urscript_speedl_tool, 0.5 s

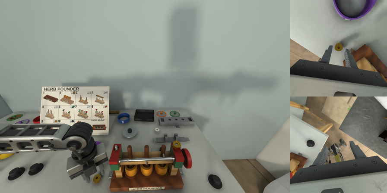R 419 326 85, 0 100 0, 73 0 -69, 69. L -192 436 203, 0 100 0, 85 0 53, 39. Base. Camera 476, 0 44 90, 100 0 0

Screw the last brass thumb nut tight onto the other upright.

speedl(in_tool([0.000, 0.000, 0.000, 0.00, 0.00, 0.00]), a=5) # right
rq_move(95) # right
speedl(in_tool([0.002, 0.000, 0.028, 0.00, 0.00, 0.00]), a=5) # left
rq_move(164) # left
set_base([0.000, 0.000, 0.000])
